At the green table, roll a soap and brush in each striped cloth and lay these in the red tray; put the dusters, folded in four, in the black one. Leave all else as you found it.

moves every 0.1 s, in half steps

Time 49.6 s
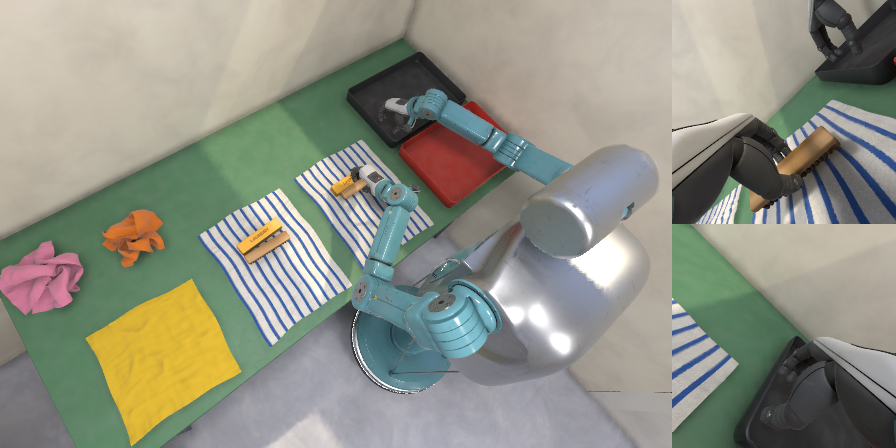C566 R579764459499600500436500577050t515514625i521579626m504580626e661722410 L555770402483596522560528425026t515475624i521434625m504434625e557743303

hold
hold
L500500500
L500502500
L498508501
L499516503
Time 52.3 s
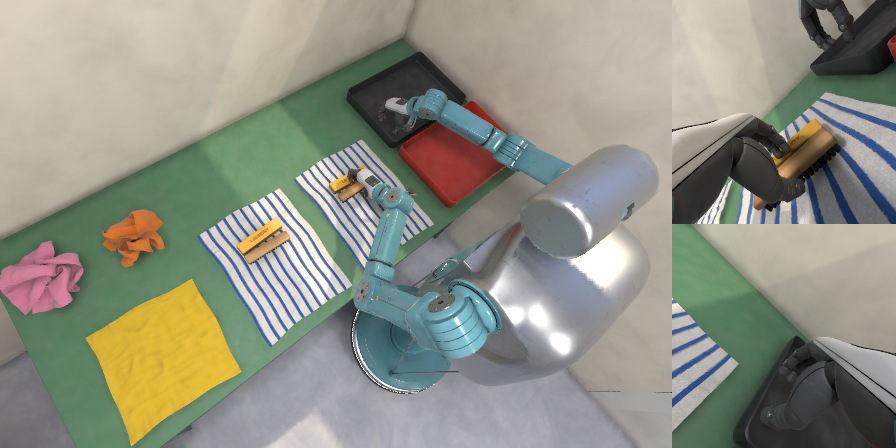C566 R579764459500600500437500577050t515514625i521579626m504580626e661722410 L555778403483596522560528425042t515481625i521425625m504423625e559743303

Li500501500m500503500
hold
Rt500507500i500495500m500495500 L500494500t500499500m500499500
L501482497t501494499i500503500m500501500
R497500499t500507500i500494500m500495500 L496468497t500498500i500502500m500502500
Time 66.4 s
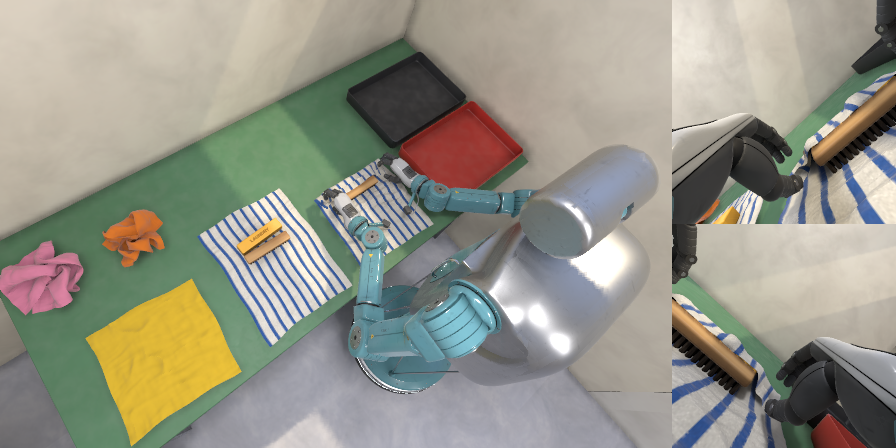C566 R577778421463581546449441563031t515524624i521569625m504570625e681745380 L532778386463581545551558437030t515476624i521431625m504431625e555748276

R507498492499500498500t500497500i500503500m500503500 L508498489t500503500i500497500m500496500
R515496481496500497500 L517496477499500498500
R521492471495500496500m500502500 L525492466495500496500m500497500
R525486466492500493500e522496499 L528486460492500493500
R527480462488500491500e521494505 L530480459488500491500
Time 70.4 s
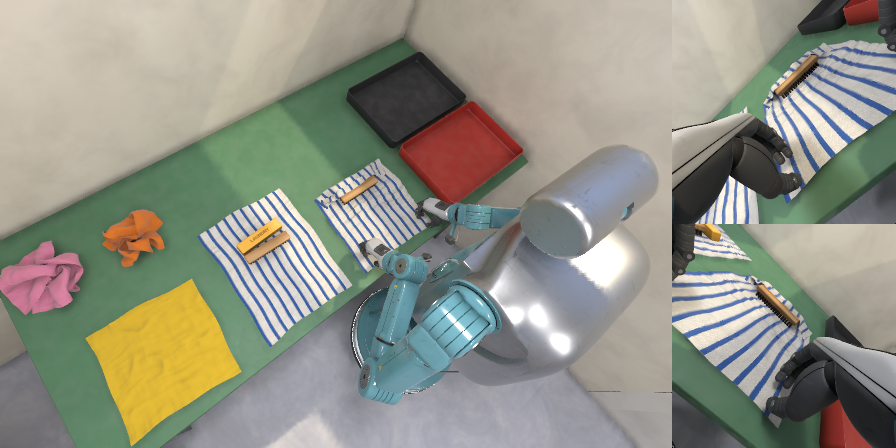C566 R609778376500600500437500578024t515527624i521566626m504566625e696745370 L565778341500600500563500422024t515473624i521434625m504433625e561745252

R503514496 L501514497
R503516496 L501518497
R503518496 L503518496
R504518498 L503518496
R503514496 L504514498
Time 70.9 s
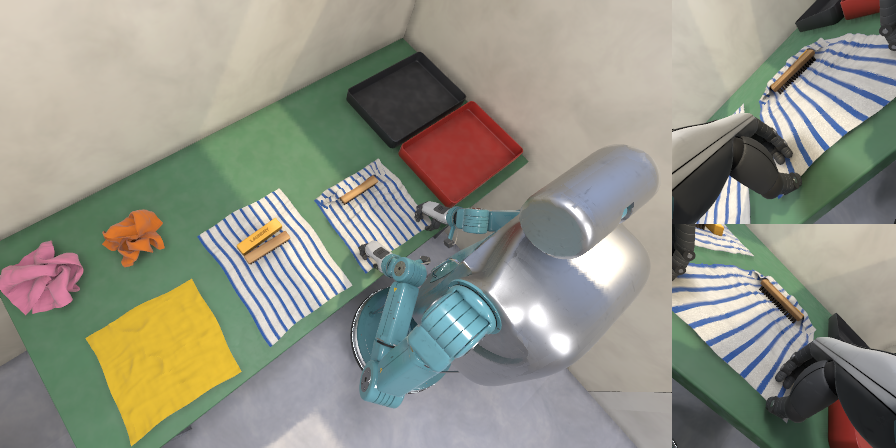C566 R610783375500600500437500578024t515527624i521566626m504566625e698745369 L565783340500600500563500422024t515473624i521434625m504433625e561745251

R501512497 L502512499
hold
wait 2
Rt500505500i500495500m500495500 Lt500495500i500504500m500504500
R499504503 L498504501
R497504504t500505500i500494500m500495500 L497504504i500504500m500504500
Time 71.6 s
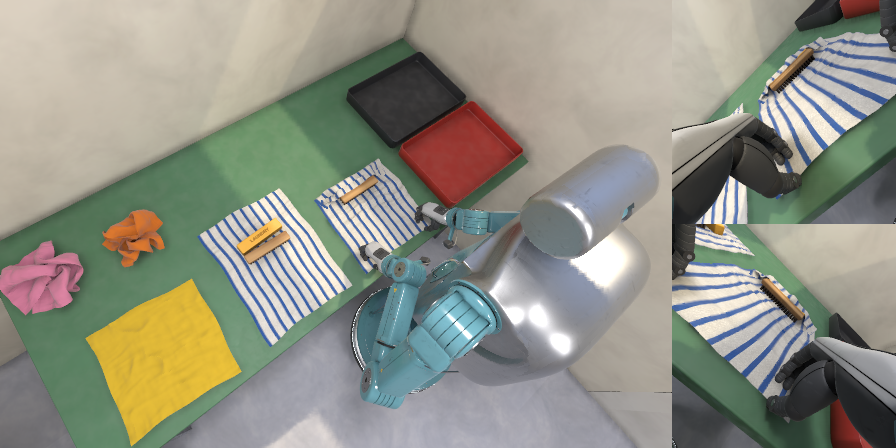C566 R610784375499600500437500578018t515530625i521563626m504563625e698745369 L565783340500600500563500422021t515472625i521436625m504436625e561745250

R496504505t500505500i500494500m500495500 L494504506t501494500i500504500m500505500
R497504506t500506500i500494500m500495500 L494504506i500504500
R497504506i500494500m500495500 L494504506t501494499i500504500m500505500
R498504505502500499500t500507500i500494500m500495500 Lt501493499i500504500m500505500
Rt500508499i500494500m500495500 Lt500493499i500504500m500505500
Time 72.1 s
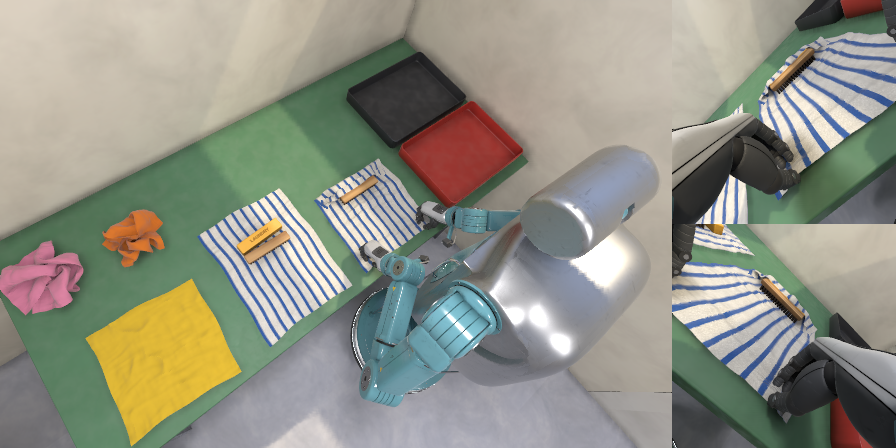C566 R609783376500600500437500577007t515533625i521555626m504556625e697745369 L565783341501600500563500422010t515468625i521442625m504442625e561745252

Rt500508499i500493499m500495500 Li500505500m500505500
Rt500509499i500493498m500495500 Lt500495500i500505500m500505500
Rt500508499m500495499 Lt500495500i500505500m500505500
Rt500508499m500495500 L499504498498500501500t500495500i500506500m500505500
Rt500508499 Lt500494500i500506499m500505500
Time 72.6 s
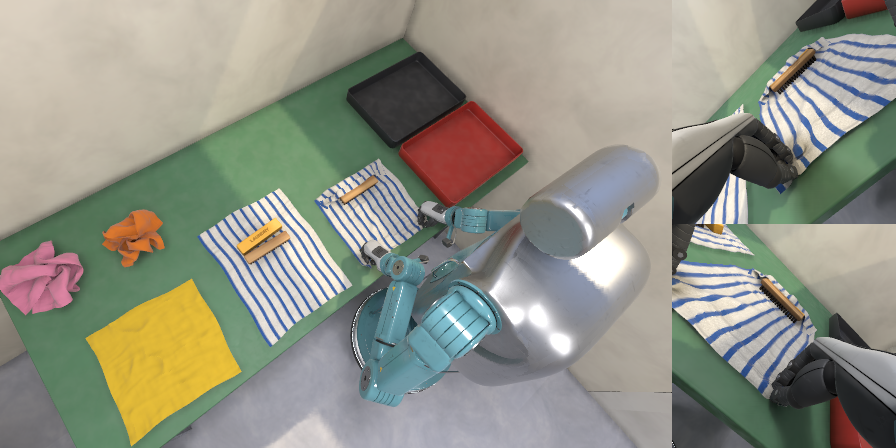C566 R609783376500600500437500577000t515539626i521548625m504549625e697745369 L564783342500600500563500422000t515461625i521447626m504450625e561745252

Rt500508498m500499500 Lt500494500i500506499
Rt501518493i499492497m500496497 Lt499493500
Rt503527488i498485493m501493495
Rt504529487i498482492m501491495 Lt501488495i499508497m500505498
Lt502476491i498515494m500508496
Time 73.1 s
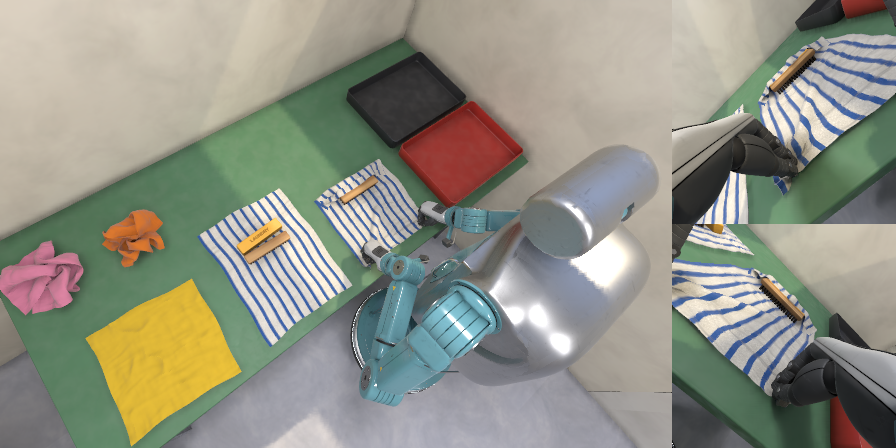C566 R609784376500600500437500578000t514544624i522549625m505547625e697745369 L564783342500600500563500422000t515459626i522450625m504452626e561745252

Rt504526488 Lt503468486i497520490m501510494
hold
hold
Lm502505497
hold
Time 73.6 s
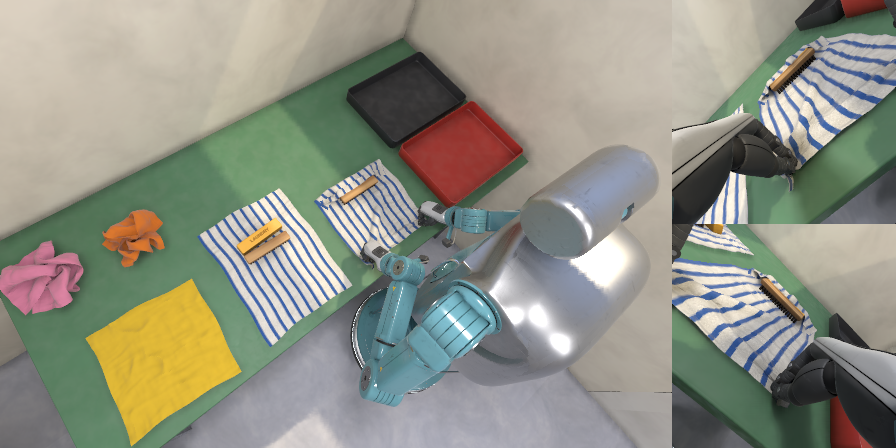C566 R609784376500600500437500578000t514544625i521548625m505547625e697745369 L564784341500600500563500422000t514455625i522450625m503456624e561745252

Lm501506497
L500504500
hold
hold
R499498503 L498498501
R499490503 L498492501
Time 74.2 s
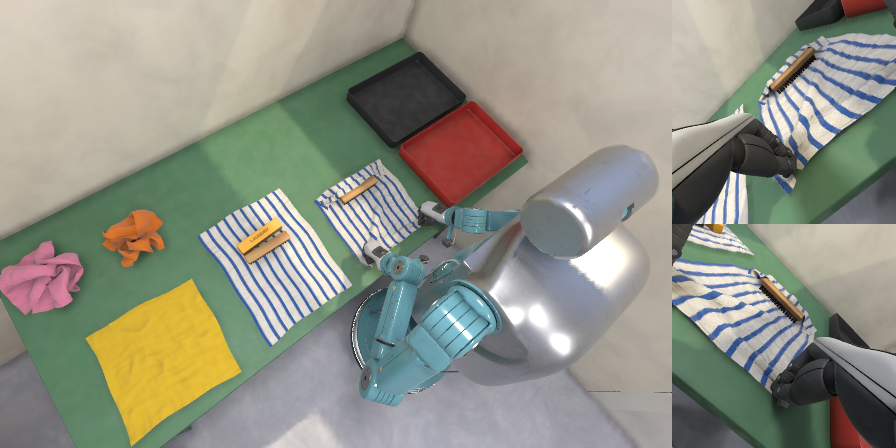C566 R609783376500600500437500578000t514544625i521548625m505547625e697745369 L564783341500600500563500422000t516455625i522449626m506456624e561745252

R497480504 L497482504
R497476504 L497476504
R496476505 L497474504t502472487
R496476505 L496474505e491500512
R495478503t501500500i500502500m499503500 L497478504t499500499i499503499m498495501e491500512
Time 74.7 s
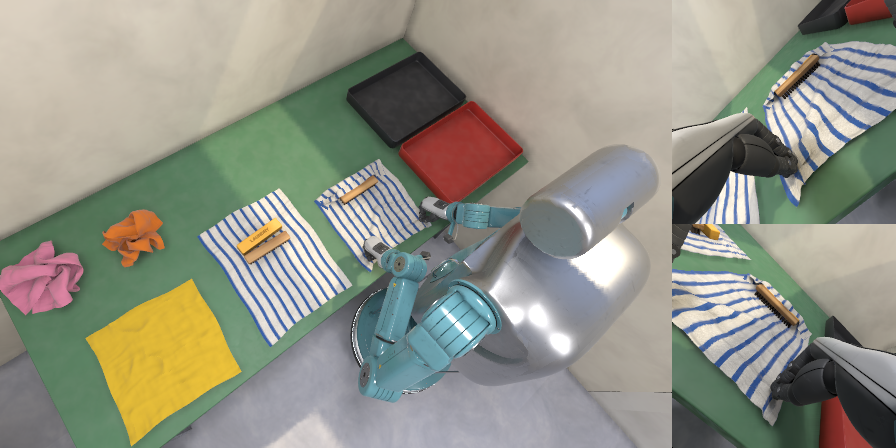C566 R608778377500600500437500578000t514544625i521548625m505547625e695745370 L564778342500600500563500422000t516455625i522449626m506456624e560746254

R496484502 L499486503t499501499i499500499m498493501
R498492501i500501500 L498492501
Rt502511496i499493497m500498498 Lt500497498i499504498m499496501
Rt502509497i499493498m500498499 Lt501488495i498511496m499500500
Rt501503499i500497499m500499500 Lt500493498i499507498m500499501
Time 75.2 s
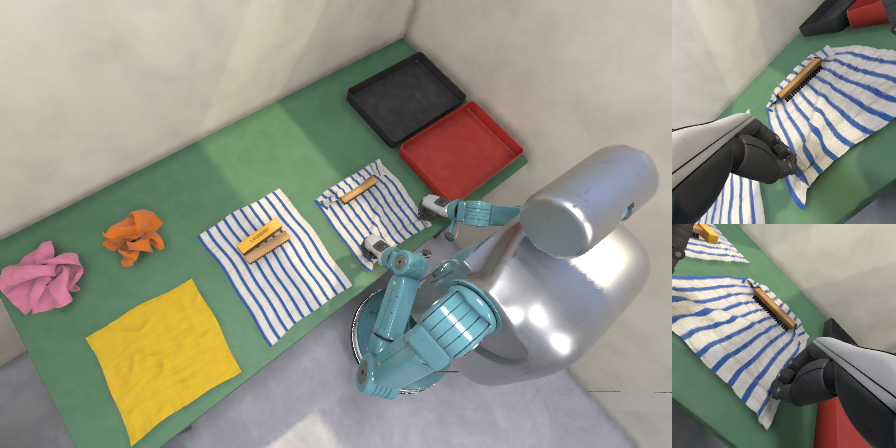C566 R608775378500600500437500578000t514544624i521552626m504550625e694746370 L563775343500600500563500422000t515456624i522447626m504453624e560746255

Rt501502499 Lt500498499i500504499m500498501
Rt501501499i500498499m499500500 Lt500499499i500503499m500497501
Rm499500500 Lt500499499i500503499m499497501
Rt501503499m500500499
Rt501504499i500497499m501500500
Rm501499500
hold
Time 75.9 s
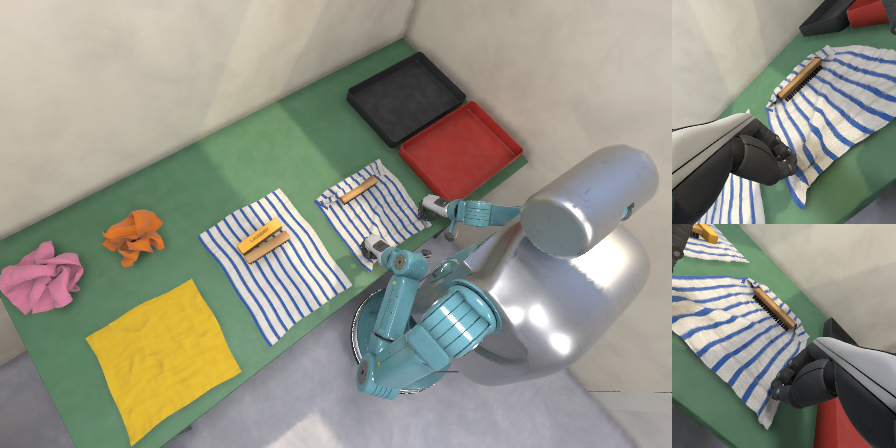C566 R608775378500600500437500578000t514543624i522551626m504550625e694746370 L563775343500600500563500422000t515457624i522448626m503451624e560746255

Rt501499499i500502500m500503500 L501500502t500502500i500499500m500496501
R499500503t500487500i500513501m500515501 L499502503t500514501i501487501m499485502
R496502505t500476500i501520501m500527502 L498502505t500524501i502477501m500479502
R495504503t500475500i500521500m500519500 L499504507t500524500i499477500m501478500
R494504501t500483500i499516499m500514499 L499504507m501485499
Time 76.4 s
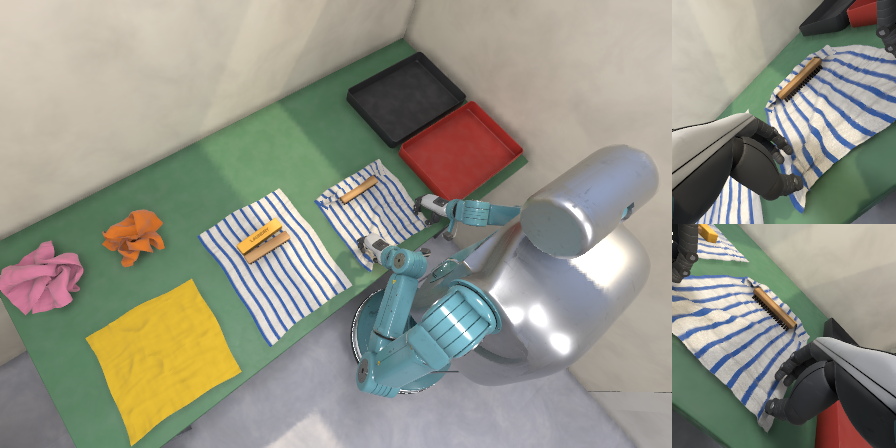C566 R607776378500600500437500578036t514521624i522571626m504572626e693746371 L563776344500600500563500422036t515479625i523426627m503429626e560746256

R495504503t500493500 L499504507i498494499
R493504504 L498504508
R493504504t501500500i500501500 L498504508
R495502503 L499502507t501500500i500501499
R495502503i500499500 L499502507
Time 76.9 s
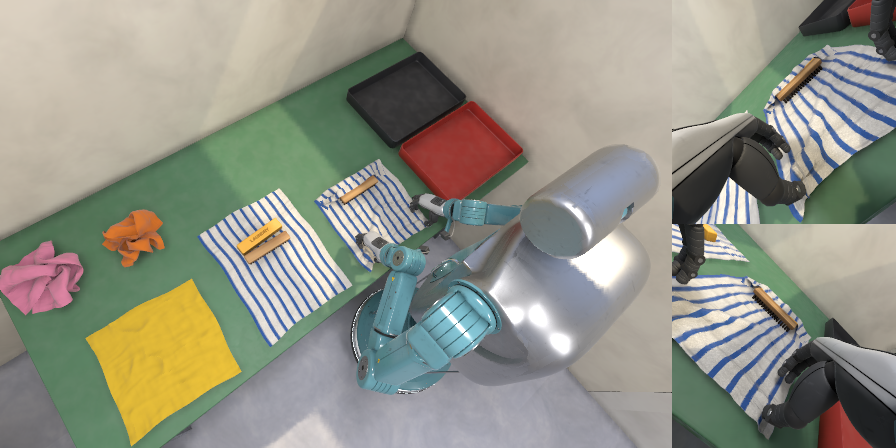C566 R606777379500600500437500578044t515517624i521577625m504576625e692746371 L563777346500600500563500422045t515484624i521424625m504423625e560747258

R494504501 L499504507
R494504501e495500507 L499504507
R495506503 L499506507
R496508505 L498508505
R496512502 L499512503
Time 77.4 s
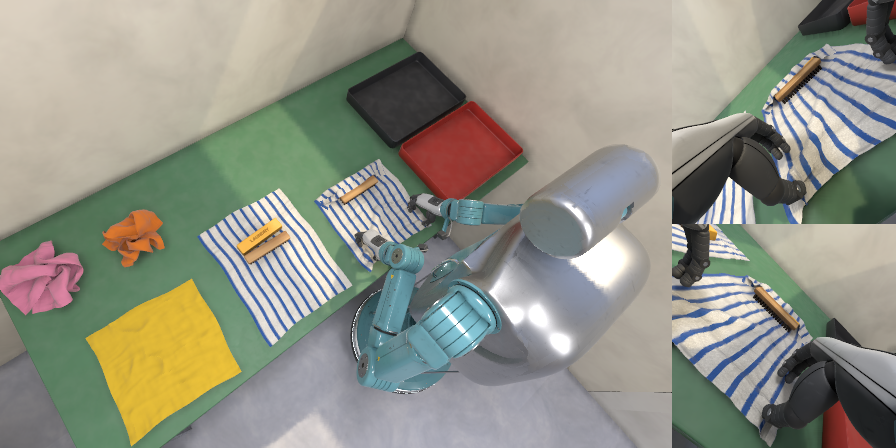C566 R604779380500600500437500577044t515517624i521576625m504576625e691746372 L562778348500600500563500422044t515483624i521424625m504423625e560747259

R498516501 L501516502
R500520500 L500520500
R502520499 L500520500
R502518499 L500518500
R500514500 L500516500
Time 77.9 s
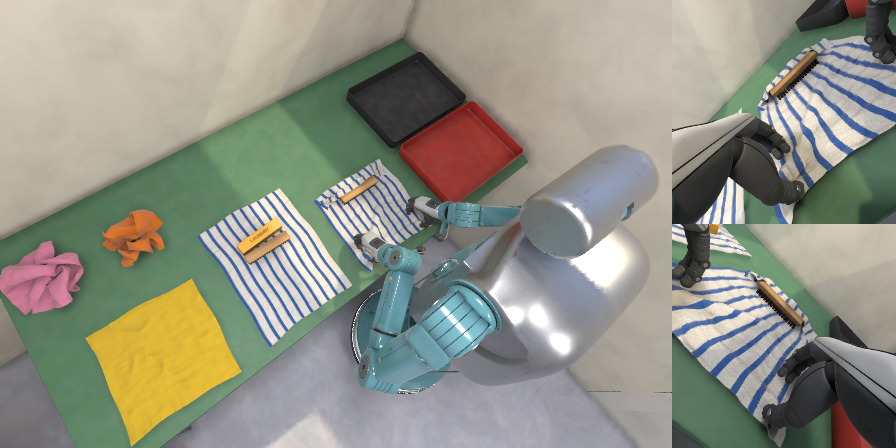C566 R604783380500600500437500577044t515517624i521576625m504576625e692746371 L562783348500600500563500422044t515483624i521424625m504424625e561747258

R500510500
hold
Lt500499501i500499501
hold
Rt500501500i500499500m500499500 Li500500501m501500501
Rt500505500i500495500m500495500 Lt500495500i500505500m500504500
Lt500494500i500506500m500505500
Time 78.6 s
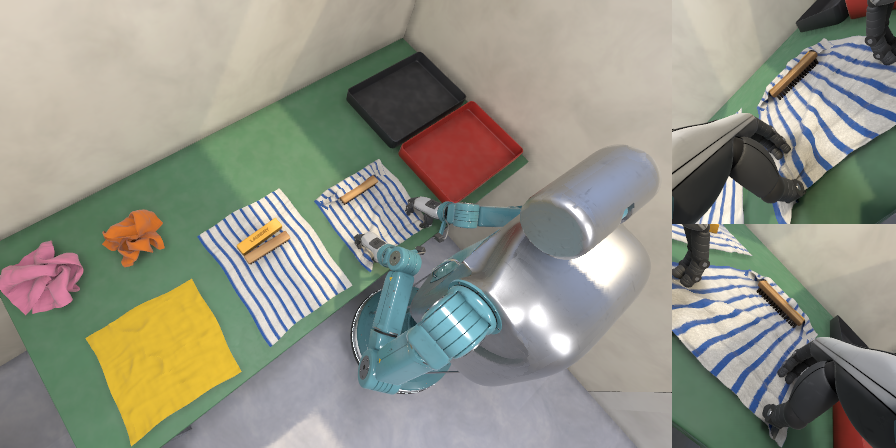C566 R604784380500600500437500578041t515518624i521574625m504574625e692746371 L562783348500600500563500422041t515482625i521426626m504425625e561747258

Ri500495500m500495500 Li500507500m500505500
Rt500504500i500495500m500495500 Lt500494500i500506500m500505500
Rt500504500i500495500m500495500 Lt500494500i500507500m500505500
Rt500504500i500495500m500495500 Lt500494500i500507500m500505500
Rt500504500i500494500m500495500 Lt500494500i500507500m500505500
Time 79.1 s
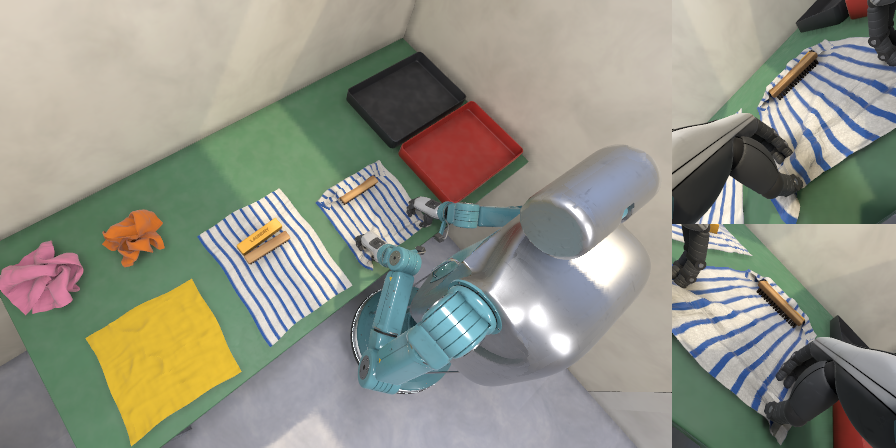C566 R604784380500600500437500578031t515521624i521568626m504567625e692746371 L562783348500600500563500422027t515475625i521434626m504432625e561747258

Rt500505500i500494500m500495500 Lt500494499i500507499m500505500
Ri500494500m500495500 Lt500494499i500508499m500505500
Rt500505500i500493500m500495500 Lt500494500i500507500m500505500
Rt501505500i500493500m500495500 Li500506500m500505500
Rt501505500i500493499m500495500 L501506497t500496500i500506500m500505500
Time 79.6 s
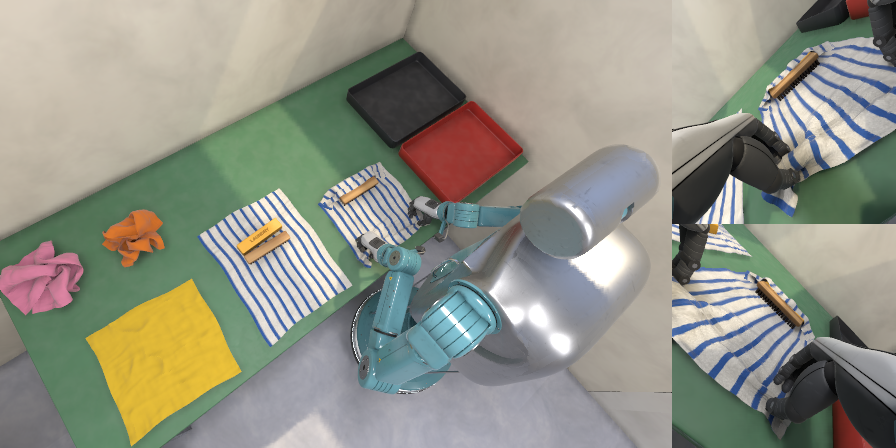C566 R604783380500600500437499578018t515527624i521560626m504559625e692746371 L562783348500600501563501422010t515467625i521443626m504441625e561747258

Rt500505500i500492499m500495500 Lt500495500i500508499m500505500
Rt500505500i500492499m500495500 Lt500494500i500507499m500505500
Rt500505500m500495500 Lt500495500i500507499m500505500
Rt500506500i500494500m500495500 Lt500494500i500505499m500505500
Rt500506500i500495499m500495500 Lt500493500m500506500
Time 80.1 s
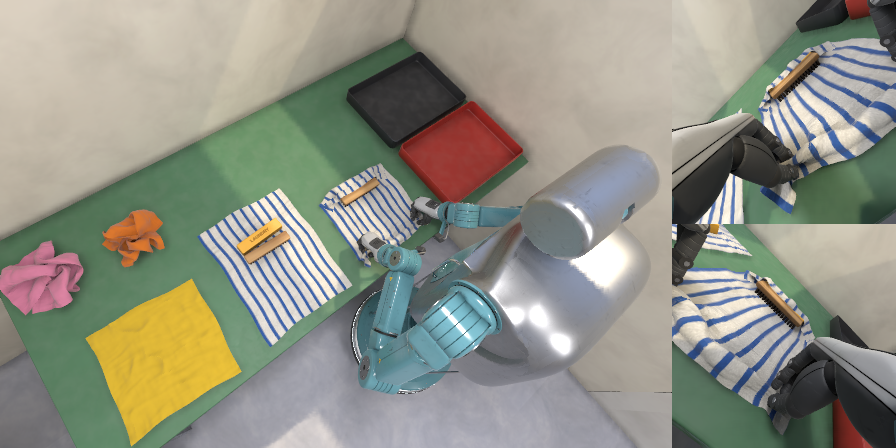C566 R604783380500600500437500577004t515532625i521551626m504552626e692746371 L562783348500600500563500422000t515463625i522449626m504447626e561747258

Rt500507500i500495499m500495500 Lt500497499i499503499m500506500
Rt500507500m500495500 Lt500494498i499504499m500502499
Rt500507499 Lt501489496i499508497m500503498
Rt501507498i499498499m500498499 Lt501485495i499510496m501503497
Rt501511497i499494498m500496498
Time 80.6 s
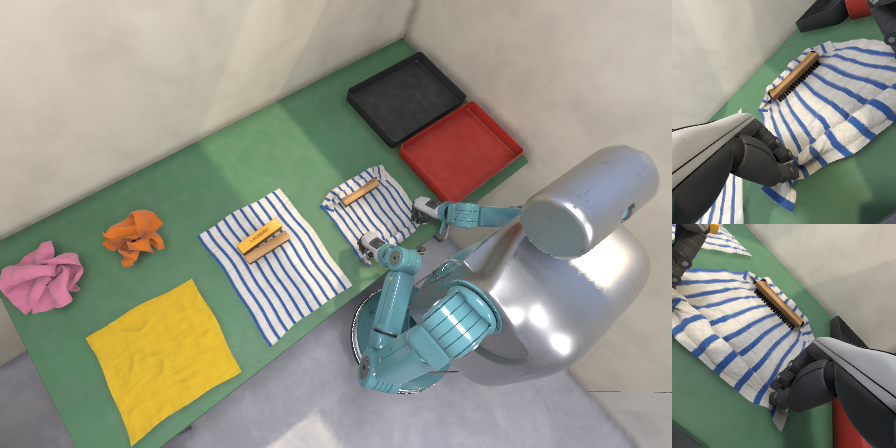C566 R604783380500600500437500577000t515536625i521549625m504548626e692746371 L562783348500600500563500422000t515463625i522450625m504451625e561747258

Rt501514496i499492497m500495498
Lm500502499
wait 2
Rm501497498
hold
R499502503 L497502499
R498492505 L495492503
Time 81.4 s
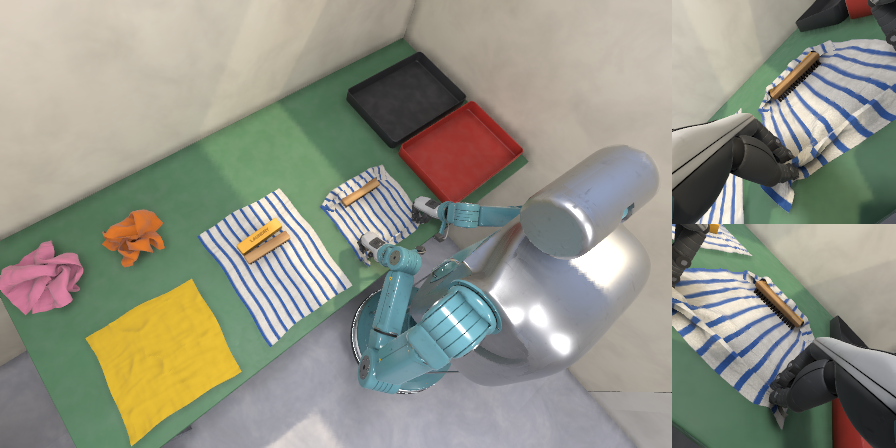C566 R604783380500600500437500577000t515537625i522548625m504547626e692746371 L562783348500600500563500422000t515463625i522451625m504450625e561747258

R495478507t501513496 L494478506
R494466510 L494466510
R491460514 L492462511
R490460515 L491460512
R488462516 L487462514e486500528
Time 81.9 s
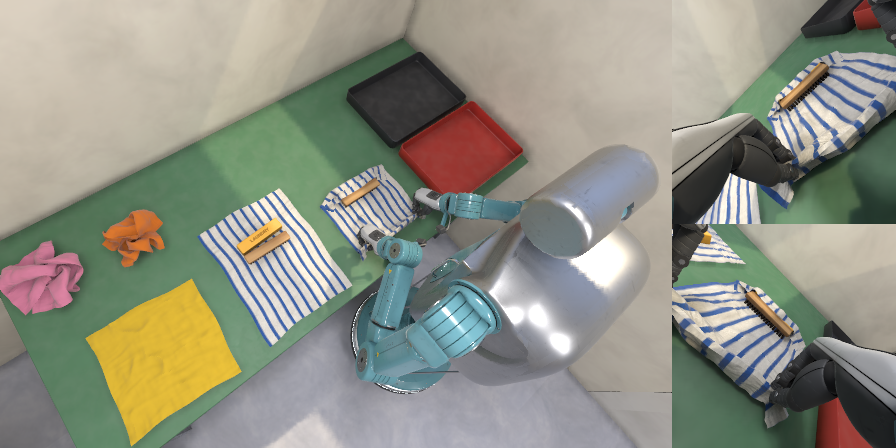C566 R602774383500600500437500578000t515537625i522548625m504547626e688746373 L560774351500600500563500422000t514463625i522451625m504450625e560748263

R487464518 L486464517
R484466517e473498521 L484466520
R484466520 L484466520
R484468520 L484466520
R484468520 L484468520
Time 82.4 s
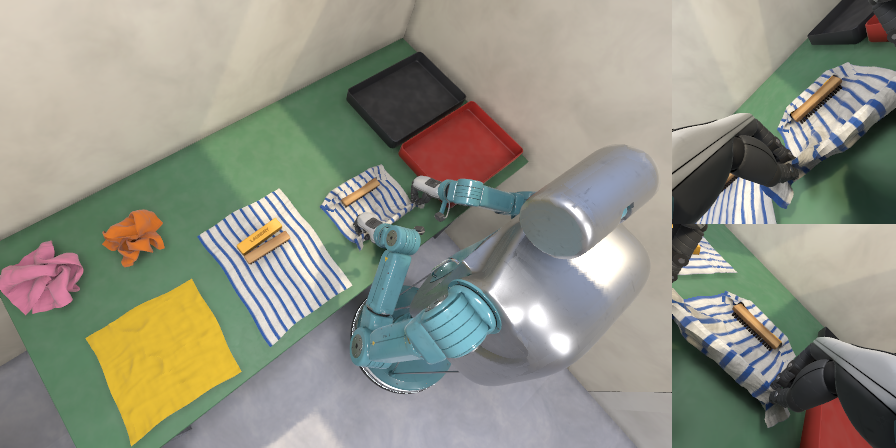C566 R598766388500600500437500577000t515537625i522548625m504547626e681746378 L556765355500600500563500422000t514463625i522451625m504450625e556748271

R486470517 L486472517
R490476515 L487476514
R493486508 L494484510
L497494504
hold
R500500500
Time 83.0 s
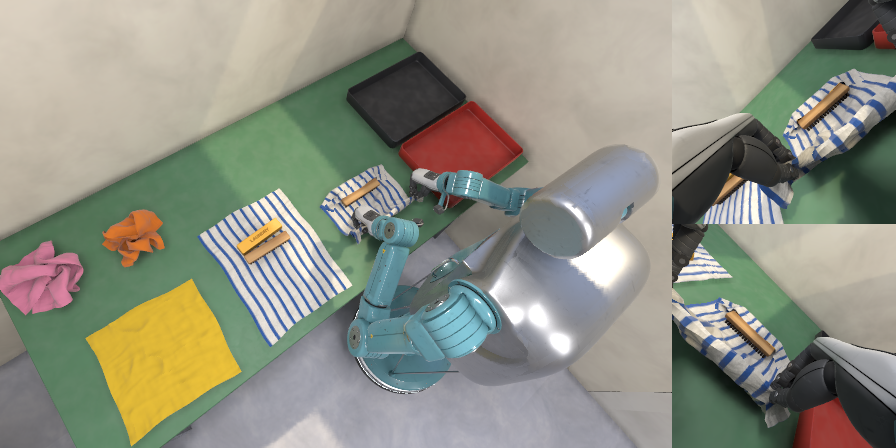C566 R596760391500600500437500577000t515537625i522548625m504547626e676745380 L554760358500600500563500422000t514463625i522451625m504450625e555747277

hold
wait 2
R492494511 L494494510
R485486522 L486486521
R477480533 L479480532
R475478538 L474478537
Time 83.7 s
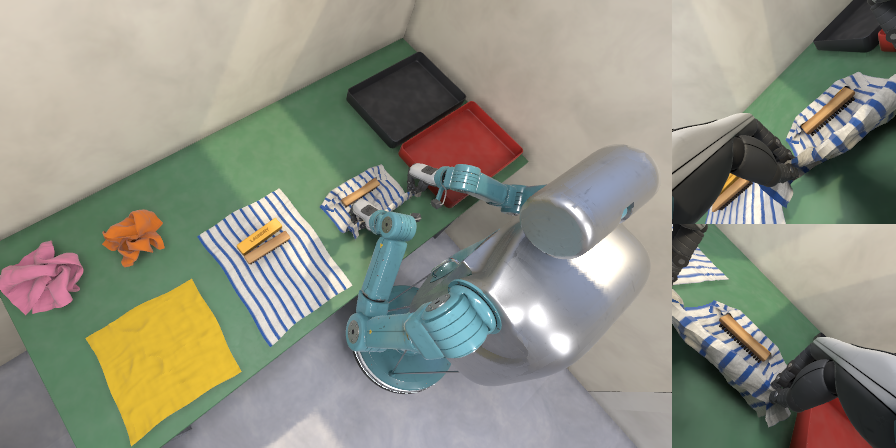C566 R593758395500600500437500578000t515537625i522548625m504547626e672744383 L551758362500600500563500422000t514463625i522451625m504450625e553747282

R473474542 L473474539
R471474543 L473474539
R471478543 L472478540
R469484544 L470486541
R466494543497500499500 L468494542499500498500e479482536
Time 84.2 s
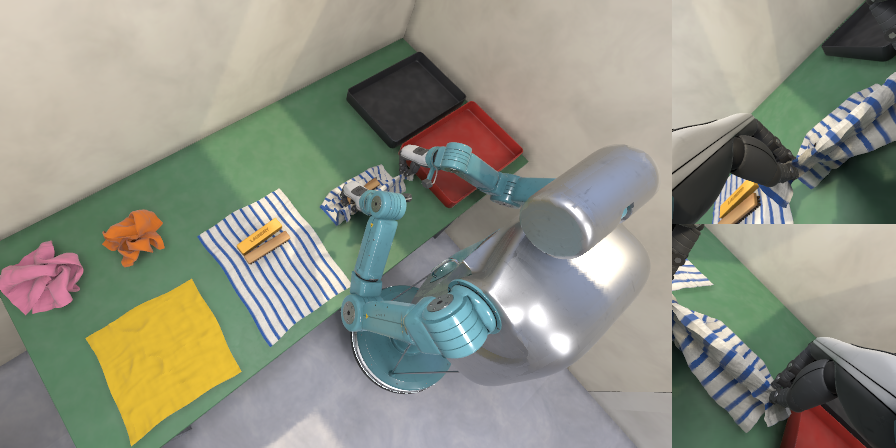C566 R585752407500600500437500577000t515537625i522548625m504547626e663741389 L543752373500600500563500422000t514463625i522451625m504450625e550743294

R466502543e472480524 L466502543498500496500e470476532
R465506544496500497500 L463506545496500497500e463472529
R465506544 L465506544e472474529
R465508544497500499500 L464508542499500498500e484478529
R466512543496500497500 L465512541498500496500e481476528
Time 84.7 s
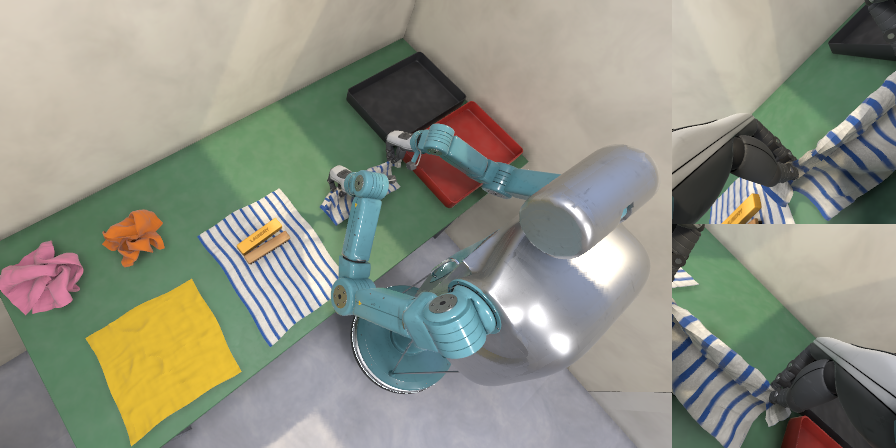C566 R576753418503600497437504577000t515537625i522548625m504547626e655735394 L534753385502600497563496422000t514463625i522451625m504450625e543737302

R469520539496500497500e478478519 L469520539496500497500e477474524
R470530537496500497500e483476523 L470530537496500497500e484478520
R472534536496500497500e483480516 L471534534498500496500e493484520
R474536532e479486507 L472536533498500496500e491482521
R478530526499500498500 L477532528496500497500e484478517
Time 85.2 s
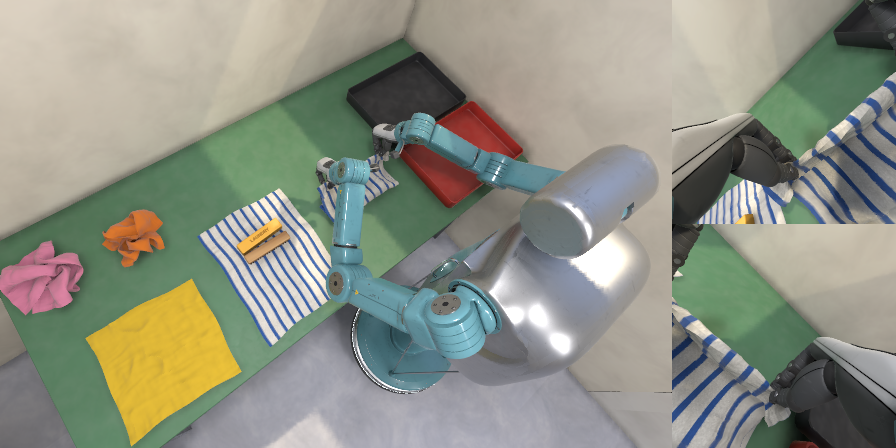C566 R568761428506600493437509577000t515537625i522548625m504547626e649730398 L526761395506600493563491423000t514463625i522451625m504450625e539731309

R482524521499500498500 L482524521e490482515
R491514512 L490512510
hold
hold
hold
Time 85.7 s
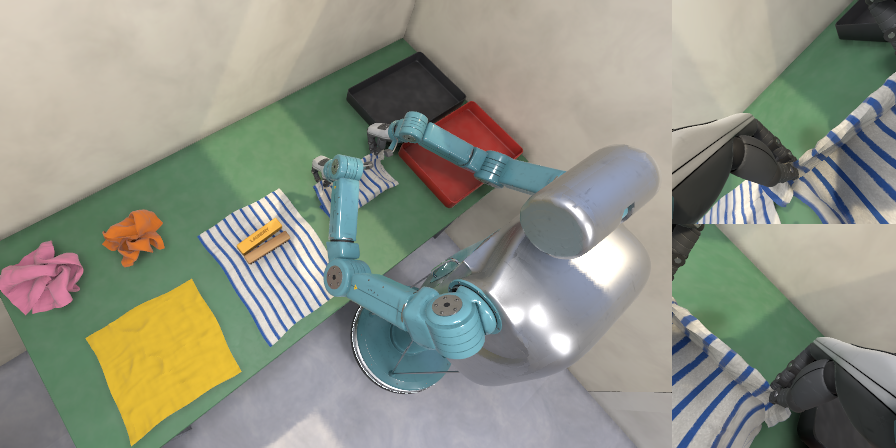C566 R565764431506600493437510577000t515537625i522548625m504547626e647729398 L524764397506599492563490423000t514463625i522451625m504450625e537728311

hold
hold
R497506504497500499500 L497506504
R493514508 L493514508499500498500
R489522513 L491522512
R487526514499500498500 L490526515497500499500
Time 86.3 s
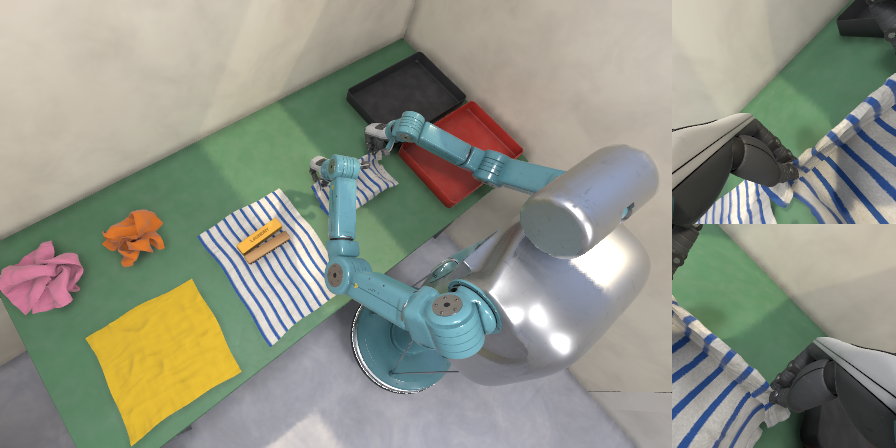C566 R564768433507599491437511577000t515537625i522548625m504547626e646728398 L522768399507599491563489423000t514463625i522451625m504450625e538728312

R489528513 L488528516497500499500
R488528516497500499500 L488528516498500496500
R488528516497500499500 L489528513
R489528513499500498500 L489528513
R492530511 L491532512498500501500
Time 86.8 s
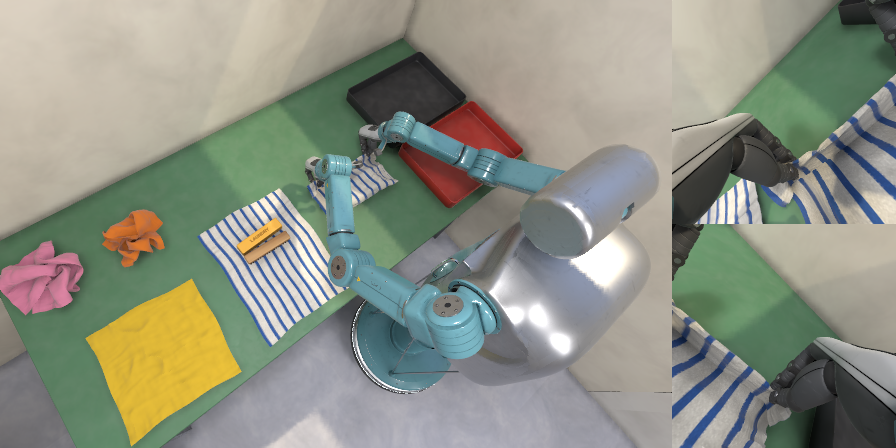C566 R561774436509599489437514577000t515537625i522548625m504547626e641726397 L519775403509599490562486423000t514463625i522451625m504450625e540726316

R492530511 L492530511
R493526508 L493526508
R494520506 L494520506
R497512504
Lm500503499
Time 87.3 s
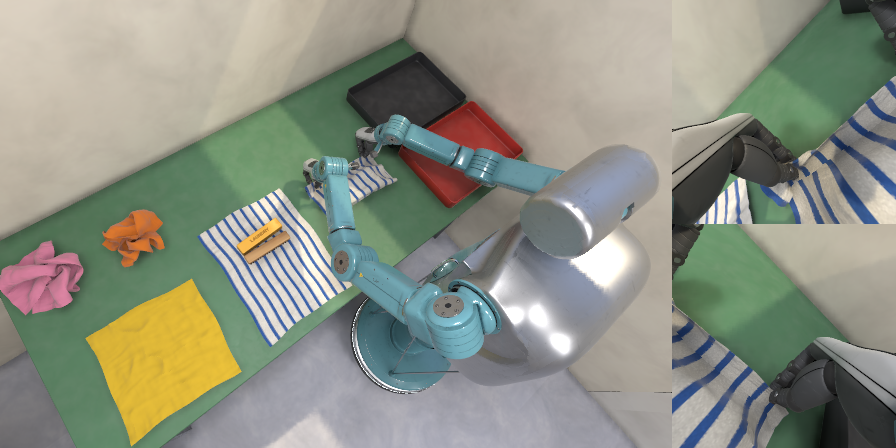C566 R559781438509599490437514577000t515537625i522548625m504547626e638725396 L518780405509599489562486423000t514463625i522451625m504450625e541725319

L500500500
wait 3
Rt501511496i498494497m500498498 L498502501t502486496i498506498m500501499
R498500501t501503498i499503500m500506500 L497502504t501495498i499498500m500494500
R496502505t500493499i500515501m500514500 L498502505t501507499i500486501m500485500
R494502506t501488499i500521502m500517500 L496502505t501513499i500482501m500486500
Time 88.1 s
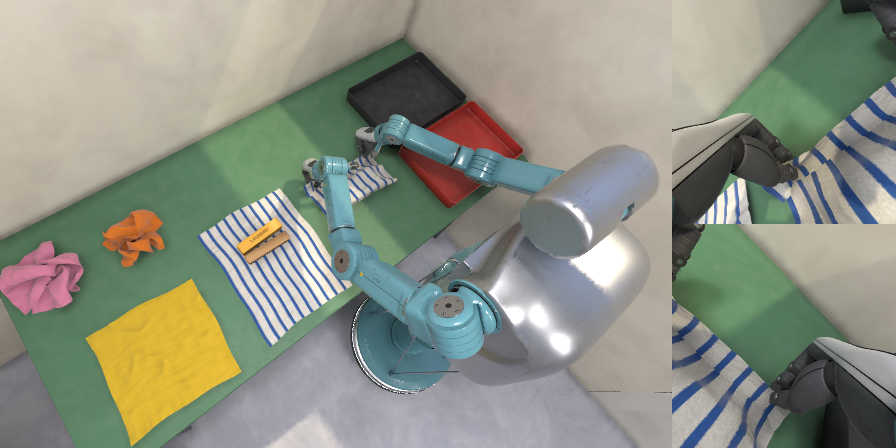C566 R559781439509599490437514577000t514536624i521550626m504552625e637724396 L518781405509599489563486423001t514462625i521448626m504445625e542725320

R495502507t501487500i500521500m500515500 L494500506t501515499i500480499m500486500
R493500508501500502500t500491500i500512499m500511500 L491500509503500501500t500510500i500488499
R489500513504500503500t500497500 L490500515504500503500t500504500i500496499m500495500
R487500518504500503500 L486500517504500503500
R484500520505500504500 L484500520505500504500
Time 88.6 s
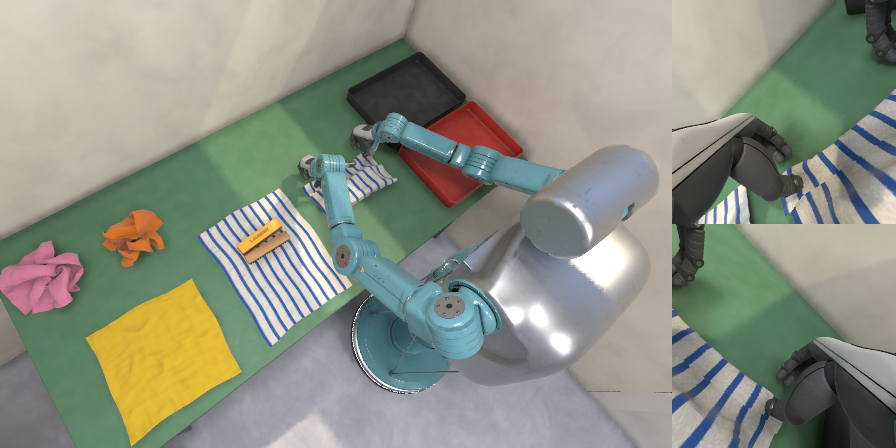C566 R557781442508599491437512577030t515524624i521570625m504569625e634722396 L515781408507599491563488423030t515476624i521431625m504431625e542722323

R481500519505500504500 L484500520505500504500
R486500517505500504500 L486500517505500504500
R490498515 L489500513504500503500
R495500507503500501500
L499500503
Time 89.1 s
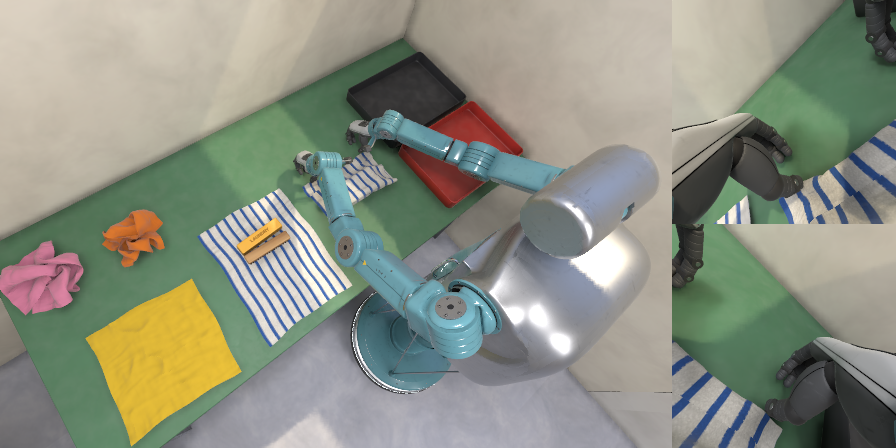C566 R553781446505600494437507577030t515524624i521570625m504569625e630718396 L512781412505600494563492423030t515476624i521431625m504431625e543719327

hold
hold
hold
hold
R500490500501500502500t500494500i500506500m500506500 L499488498503500501500
R500476500504500503500t500488500i500511500m500512500 L499476498505500504500
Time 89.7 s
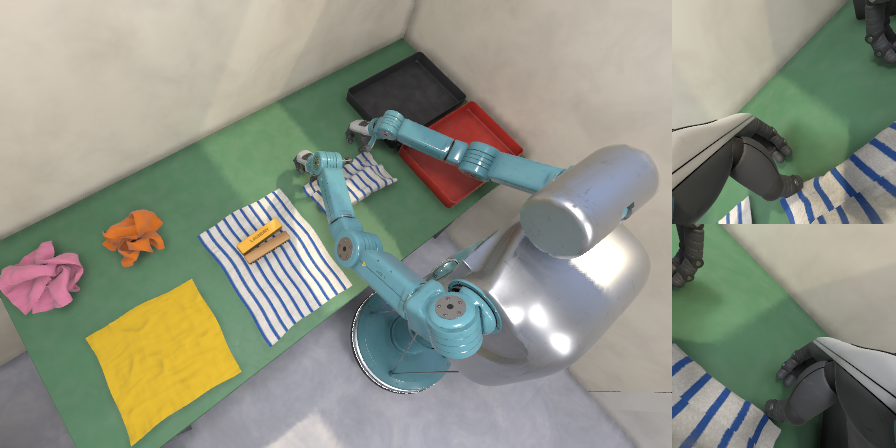C566 R553779446504600495437506577035t515522624i521572625m504572625e630718396 L511779412504600495563494423030t515476624i521431625m504431625e543719326

R501464497505500504500t500484500i500516500m500516500 L498466496505500504500
R502458495506500506500t500482500i500517500m500518500 L497458495506500503500
R504460486505500504500t500481500i500518500m500518500 L493458488506500503500
R501464472504500503500t500482500i500515501m500518500 L490464481505500504500
R500472454t500484499i500515499m500516500 L483470473
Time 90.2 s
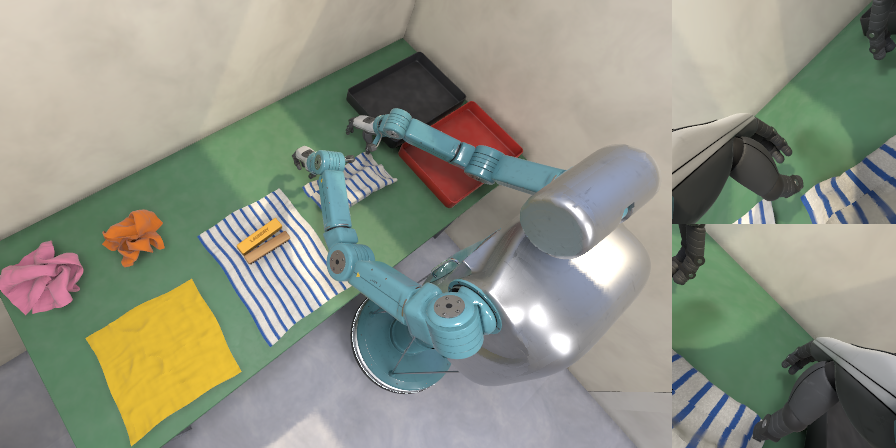C566 R553769442500600500437500577089t515495625i521599626m504599626e637723397 L510769409500600500563500422030t515476624i521431625m504431625e539723319

R500478441501500502500 L479476466
R500482436 L476478460
R501484434e509518488 L476478460e471504463
R500482432 L476480460
R500484436 L476480463
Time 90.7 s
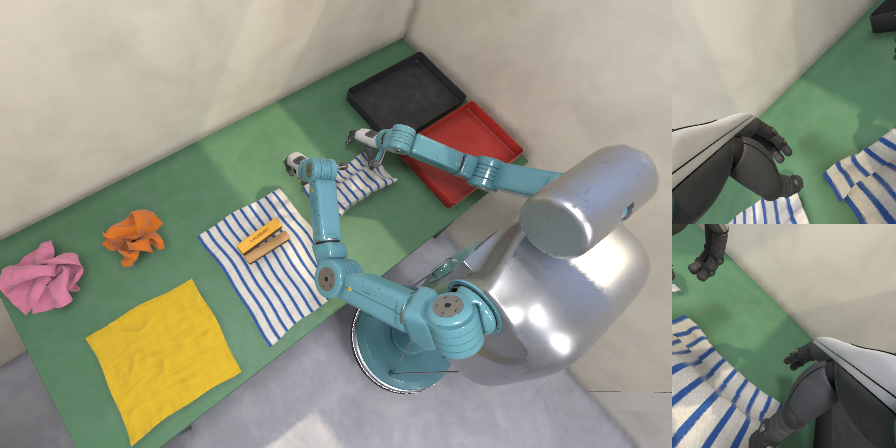C566 R553765426499600500437499577096t515488623i521605624m504606626e640729393 L504764400500600500563500422030t515476624i521431625m504431625e532725309

R502490440 L477486467
R502494444 L481492469
R504498448 L481496474
R504502452 L480498476
R505504454 L483500477
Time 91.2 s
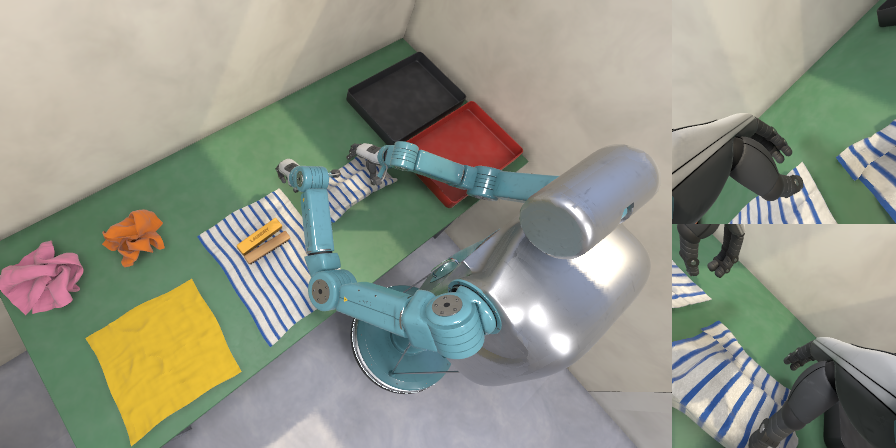C566 R554763410500600500437499577096t515488623i521605624m504606626e641733388 L498762391500600500563500422030t515476624i521431625m504431625e528725302

R504504457 L483500477
R504504461 L485500481
R503502471 L488500486
R500500484 L493500492
hold
